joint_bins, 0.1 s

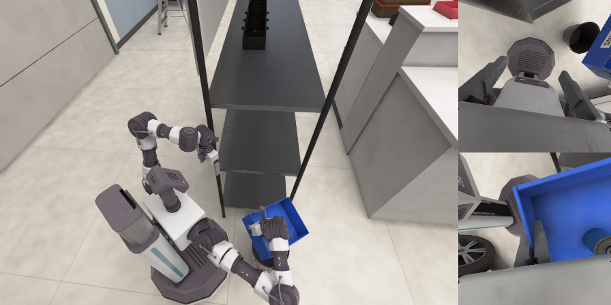R joints 135 85 -107 136 -76 51 86, 276 -262 629, -16 59 -79, 91 -22 -35, 3. L joints 168 12 -111 105 -63 73 -172, 307 33 851, 0 0 -100, 0 -100 0, 104. Torso joints 259. Camera -52 -508 1718, 43 47 -77, 70 -71 -4

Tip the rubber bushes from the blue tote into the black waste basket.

124 136 127 127 137 131 136 1 128 128 128 128 128 128 128 255 128
